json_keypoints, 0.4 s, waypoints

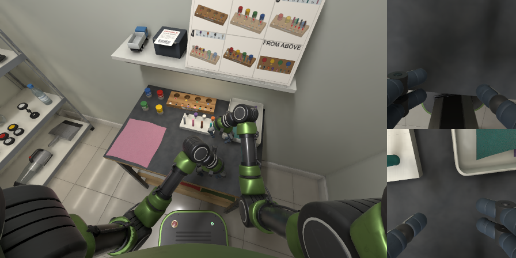R 507 -137 70, 0 -1 -100, -31 -95 1, 51, tips 0 -35 145, 12 34 147, -12 34 147. L 322 -75 67, 1 1 -100, -28 -96 -1, 51, tips 0 35 145, 12 -34 147, -12 -34 147. Base. Head 0 57. Camera 102 -3 787, 54 0 -84, 0 -100 0
{"right": {"points": [507.6, -136.2, 189.6, 518.4, -102.9, 69.4, 496.2, -170.7, 69.8], "thumb": [0.0, -34.8, 145.4], "index": [11.5, 33.6, 146.5], "middle": [-11.5, 33.6, 146.5]}, "left": {"points": [321.0, -76.8, 187.2, 312.0, -109.6, 66.7, 331.7, -41.2, 67.7], "thumb": [0.0, 34.8, 145.3], "index": [11.5, -33.6, 146.7], "middle": [-11.5, -33.6, 146.7]}, "base": [0.0, 0.0, 0.000], "head": [-0.001, 1.000]}

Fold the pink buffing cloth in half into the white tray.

{"right": {"points": [508.0, -135.2, 189.9, 518.7, -102.3, 69.7, 496.6, -169.8, 70.2], "thumb": [0.0, -35.1, 145.4], "index": [11.5, 33.8, 146.4], "middle": [-11.5, 33.8, 146.4]}, "left": {"points": [321.3, -75.6, 187.7, 312.4, -109.0, 67.3, 332.1, -40.4, 68.0], "thumb": [0.0, 34.9, 145.3], "index": [11.5, -33.5, 146.6], "middle": [-11.5, -33.7, 146.6]}, "base": [32.9, 111.3, -0.003]}
